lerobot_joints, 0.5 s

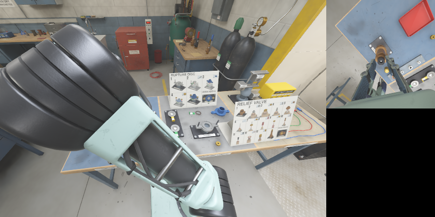R joints -76 32 -40 89 22 67 143, 383 384 1118, 0 0 -100, 93 -37 0, 36. Torso joints 438. Base. Camera 0 126 1576, 69 -8 -72, -11 -99 0
{"j1.pos": -75.9, "j2.pos": 31.8, "j3.pos": -40.4, "j4.pos": 89.2, "j5.pos": 21.7, "j6.pos": 67.1, "j7.pos": 143.1, "grip.pos": 26, "t1.pos": 437.8, "forward.pos": 0.0, "left.pos": 0.0, "turn_left.pos": 0.0}

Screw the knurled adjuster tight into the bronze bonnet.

{"j1.pos": -69.0, "j2.pos": 29.3, "j3.pos": -30.0, "j4.pos": 89.2, "j5.pos": 15.5, "j6.pos": 65.6, "j7.pos": 97.2, "grip.pos": 26, "t1.pos": 437.7, "forward.pos": 0.2, "left.pos": 0.0, "turn_left.pos": 0.0}
